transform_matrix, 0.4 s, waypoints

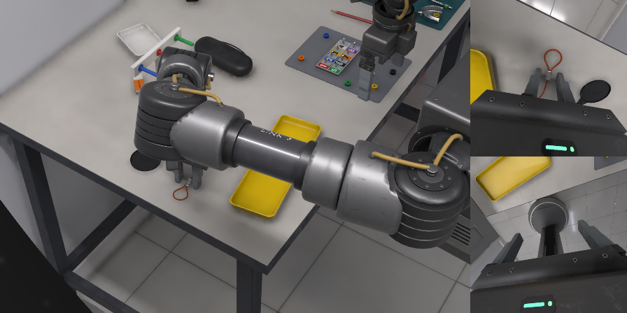R 308 -73 256, 0 0 -100, 0 -100 0, 110. L 573 175 13, 0 0 -100, 98 21 0, 30. Camera -149 954 1187, 42 -55 -72, -79 -61 0
right matrix: 1.000 0.001 0.000 0.308 0.001 -1.000 0.001 -0.073 0.000 -0.001 -1.000 0.256; gripper: 0.110
left matrix: -0.212 0.977 0.002 0.573 0.977 0.212 -0.003 0.175 -0.003 0.001 -1.000 0.013; gripper: 0.030

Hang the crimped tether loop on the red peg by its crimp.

right matrix: 1.000 0.001 0.000 0.308 0.001 -1.000 0.001 -0.074 0.000 -0.001 -1.000 0.256
left gripper: 0.000
